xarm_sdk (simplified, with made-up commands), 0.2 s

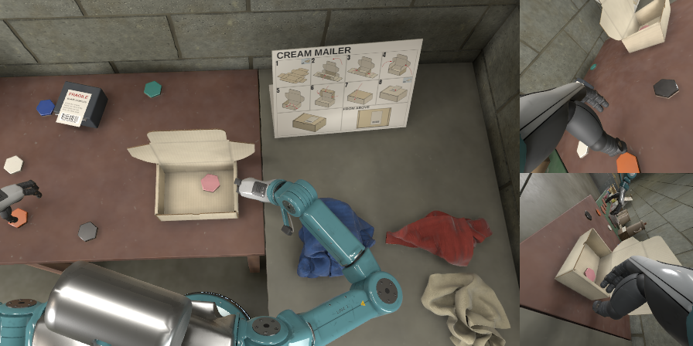R 465 -184 142, 31 4 -95, 18 98 10, 29, tips 15 25 124, 21 69 126, 4 69 126. L 379 444 117, 0 0 -100, -86 51 0, 73, tips 15 -3 125, 21 -91 126, 4 -91 125. Base. Camera 96 -231 1384, 32 3 -95, 7 -100 0
right.set_servo_cartesian([464.8, -183.9, 142.4, 174.0, 17.1, 167.9])
right.set_gripper_position(256)
right.move_thumb(15.2, 25.1, 124.0)
right.move_index(20.7, 69.0, 125.5)
right.move_middle(3.9, 69.1, 125.7)
left.set_servo_cartesian([379.3, 443.5, 116.8, -180.0, 0.3, -120.9])
left.set_gripper_position(651)
left.move_thumb(14.9, -2.7, 124.8)
left.move_index(20.9, -91.0, 125.6)
left.move_middle(3.7, -91.4, 125.4)
base.move(0.0, 0.0, 0.0)

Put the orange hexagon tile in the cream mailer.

right.set_servo_cartesian([464.6, -183.6, 142.3, 174.1, 17.1, 167.8])
right.move_thumb(15.1, 25.0, 123.9)
right.move_middle(3.9, 69.3, 125.8)
left.set_servo_cartesian([367.3, 490.9, 100.8, -180.1, 0.1, -116.9])
left.move_thumb(14.9, -2.5, 124.7)
left.move_index(20.9, -91.2, 125.6)
left.move_middle(3.7, -91.6, 125.4)
base.move(-0.1, 0.0, 0.0)
